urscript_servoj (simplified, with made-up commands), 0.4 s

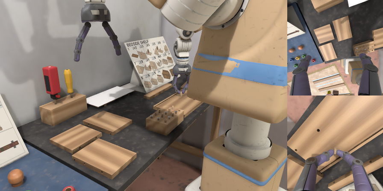R joints 92 16 -124 70 -60 10 87, 461 -244 45, 1 -4 -100, 50 87 -3, 3, tips 0 -10 146, 0 10 146. L joints 136 25 -126 100 -69 36 -111, 400 251 302, 0 0 -100, 0 -100 0, 126, tips 0 75 146, 0 -74 147. Torso joints 523. Base. Camera -225 607 430, 70 -61 -36, -66 -75 0
right: servoj([1.6091, 0.2860, -2.1624, 1.2295, -1.0444, 0.1717, 1.5106])
right: rq_move(248)
right: set_thumb([0.000, -0.010, 0.146])
right: set_index([0.000, 0.010, 0.146])
left: servoj([2.3672, 0.4409, -2.2053, 1.7521, -1.2019, 0.6339, -1.9424])
left: rq_move(0)
left: set_thumb([0.000, 0.075, 0.146])
left: set_index([0.000, -0.074, 0.147])
set_torso([0.523])
set_base([0.000, 0.000, 0.0000])

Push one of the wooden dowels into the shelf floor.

right: servoj([1.6140, 0.2922, -2.1598, 1.2410, -1.0479, 0.1696, 1.5132])
right: rq_move(217)
right: set_thumb([0.000, -0.018, 0.145])
right: set_index([0.000, 0.018, 0.146])
set_base([0.000, 0.000, 0.0002])
